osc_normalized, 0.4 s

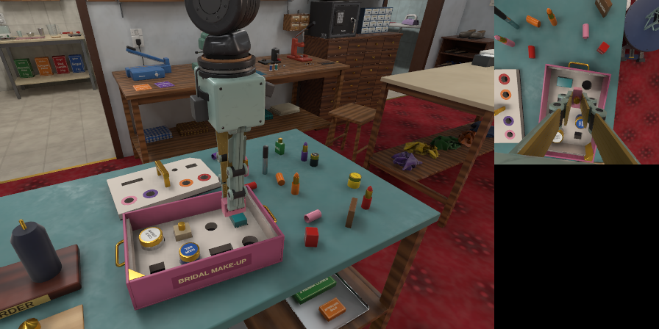R 659 542 133, 0 -1 -100, -100 9 0, 21. Camera 228 739 478, 76 -41 -50, -47 -88 0

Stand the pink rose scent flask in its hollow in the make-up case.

[-0.142, 0.227, -0.266, 0.007, 0.007, -0.023, 0.86]
